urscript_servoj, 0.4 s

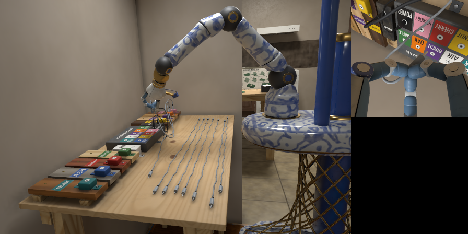R joints -19 36 0 91 -52 46 -17, 653 51 176, 45 -44 -78, 40 88 -27, 1, tips 0 -9 134, 5 3 131, -8 7 134. Torso joints 580. Base. Camera 244 1155 395, 25 -94 -23, -97 -24 -6
servoj([-0.3234, 0.6327, 0.0034, 1.5904, -0.9028, 0.8034, -0.2962])
rq_move(253)
set_thumb([0.000, -0.009, 0.134])
set_index([0.005, 0.003, 0.131])
set_middle([-0.008, 0.007, 0.134])
set_torso([0.580])
set_base([0.000, 0.000, 0.0000])

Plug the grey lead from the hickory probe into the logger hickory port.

servoj([-0.3980, 0.7272, -0.1326, 1.6443, -1.1557, 0.6923, -0.0970])
rq_move(255)
set_thumb([0.000, -0.004, 0.130])
set_index([0.001, 0.001, 0.128])
set_middle([-0.001, 0.001, 0.128])
set_base([0.000, 0.000, -0.0001])
